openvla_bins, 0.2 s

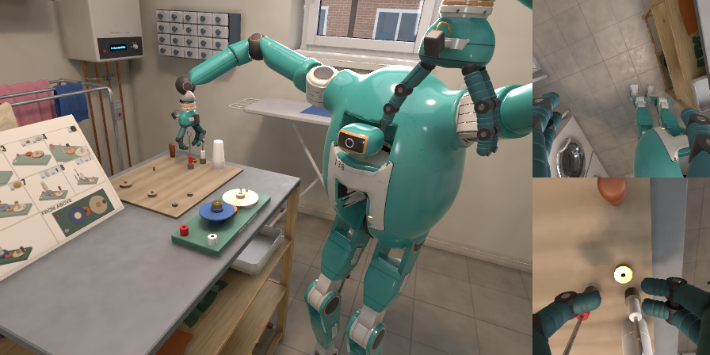R -287 -115 1321, 0 92 39, 48 -34 80, 38, tips 0 -28 129, 12 27 131, -12 27 131. L 242 -71 500, -5 90 42, -65 -35 67, 126, tips 0 75 145, 12 -74 147, -12 -74 147. Base. Camera 540, 5 -90 -42

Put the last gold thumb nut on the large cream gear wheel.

127 135 131 128 128 128 76 128 128 128 128 128 128 128 128 128 128 128 128 128 128 128 255 128 128 128 128 128 128 128 128 128 128 128 128
